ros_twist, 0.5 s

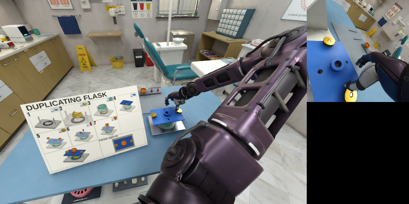R 251 -508 99, 0 0 -100, 96 -26 0, 55, tips 22 5 104, 20 73 105, 6 73 105, -9 34 55, -18 33 50. Base. Head -57 41. Camera 97 -72 531, 41 -63 -66, -84 -54 0

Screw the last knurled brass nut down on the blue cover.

twist: {linear: {x: -0.042, y: -0.020, z: -0.001}, angular: {x: 0.00, y: 0.00, z: 0.00}}
gripper: {position: 0.053}
thumb: {thumb_x: -0.005, thumb_y: -0.003, thumb_z: 0.000}
index: {index_x: 0.000, index_y: 0.000, index_z: 0.000}
middle: {middle_x: 0.000, middle_y: 0.000, middle_z: 0.000}
ring: {ring_x: 0.000, ring_y: 0.000, ring_z: 0.000}
little: {little_x: 0.000, little_y: 0.000, little_z: 0.000}
cmd_vel: {linear: {x: 0.000, y: 0.000}, angular: {z: -0.001}}
head: {pan: 0.00, tilt: 0.00}
